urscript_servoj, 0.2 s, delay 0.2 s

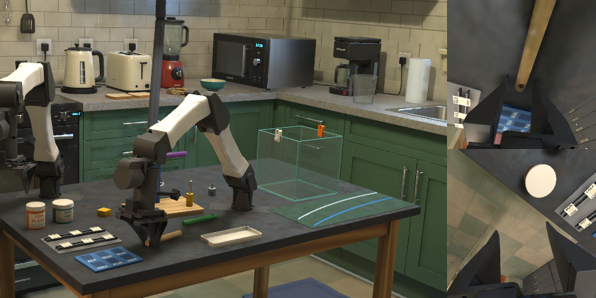R joints 0 22 77 78 89 0, 398 -296 123, 4 1 -100, 0 100 1, 75. L joints 32 40 75 57 89 -6, 424 74 13, 12 -9 -99, 62 79 0, 40. Camera 2075 313 635, -98 -4 -22, -5 100 5
servoj([0.0046, 0.3879, 1.3467, 1.3624, 1.5577, 0.0082]) # right
rq_move(0) # right
servoj([0.5612, 0.6935, 1.3057, 0.9965, 1.5566, -0.1023]) # left
rq_move(119) # left

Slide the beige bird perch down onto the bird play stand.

servoj([0.5605, 0.6924, 1.3068, 0.9952, 1.5546, -0.1013]) # left
rq_move(180) # left
